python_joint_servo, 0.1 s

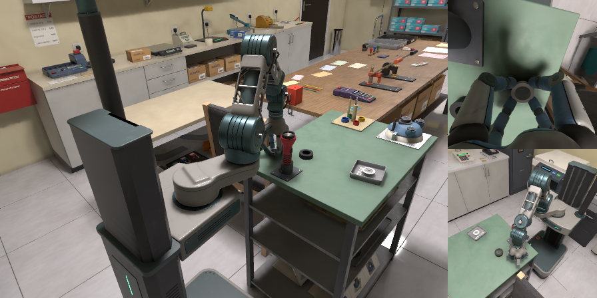R joints 20 -37 28 115 0 37 -35, 558 44 20, 0 0 -100, 62 78 0, 40, tips 0 -29 157, 30 0 156, 0 30 157, -29 0 157. Torso joints 584. Base. Camera -414 -586 690, 62 60 -49, 67 -74 -6
arm.servo_j([0.355, -0.641, 0.496, 2.003, -0.003, 0.642, -0.608])
arm.gripper.move(0.040)
arm.move_thumb(0.000, -0.029, 0.157)
arm.move_index(0.030, 0.000, 0.156)
arm.move_middle(0.000, 0.030, 0.157)
arm.move_ring(-0.029, 0.000, 0.157)
torso.move(0.584)
base.move(0.000, 0.000, 0.000)

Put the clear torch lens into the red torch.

arm.servo_j([0.354, -0.639, 0.456, 2.001, -0.003, 0.684, -0.608])
arm.gripper.move(0.025)
arm.move_thumb(0.000, -0.021, 0.154)
arm.move_index(0.018, 0.000, 0.152)
arm.move_middle(0.000, 0.018, 0.152)
arm.move_ring(-0.015, 0.000, 0.152)
